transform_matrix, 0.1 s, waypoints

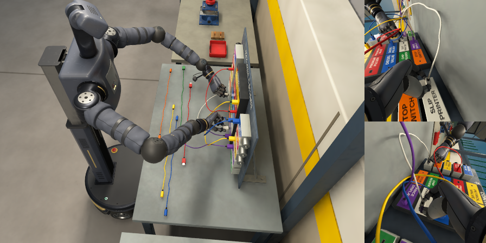R 651 -108 140, 85 -8 -52, 9 100 -1, 5, tips 16 32 124, 16 59 125, 6 45 62, -11 43 56, -22 41 51. L 700 191 77, 81 -9 -58, 10 100 -2, 4, tips 15 -33 124, 16 -60 125, 7 -45 62, -11 -43 56, -22 -41 50. Base. Camera 435 -960 1260, 0 62 -78, 100 -1 0
right matrix: -0.519 0.090 0.850 0.651 0.035 0.996 -0.084 -0.108 -0.854 -0.014 -0.520 0.140; gripper: 0.005; thumb: 0.016 0.032 0.124; index: 0.016 0.059 0.125; middle: 0.006 0.045 0.062; ring: -0.011 0.043 0.056; little: -0.022 0.041 0.051
left matrix: -0.575 0.097 0.812 0.700 0.041 0.995 -0.089 0.191 -0.817 -0.018 -0.576 0.077; gripper: 0.004; thumb: 0.015 -0.033 0.124; index: 0.016 -0.060 0.125; middle: 0.007 -0.045 0.062; ring: -0.011 -0.043 0.056; little: -0.022 -0.041 0.050
base: 0.000 0.000 0.000

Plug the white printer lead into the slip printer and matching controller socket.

right matrix: -0.526 0.094 0.845 0.652 0.037 0.995 -0.088 -0.109 -0.850 -0.016 -0.527 0.139; gripper: 0.000; thumb: 0.020 0.067 0.107; index: 0.023 0.025 0.106; ring: -0.011 0.044 0.055; little: -0.021 0.041 0.051
left matrix: -0.571 0.096 0.816 0.706 0.045 0.995 -0.085 0.194 -0.820 -0.012 -0.572 0.076; gripper: 0.000; thumb: 0.019 -0.064 0.109; index: 0.023 -0.025 0.106; ring: -0.011 -0.043 0.055; little: -0.021 -0.041 0.051
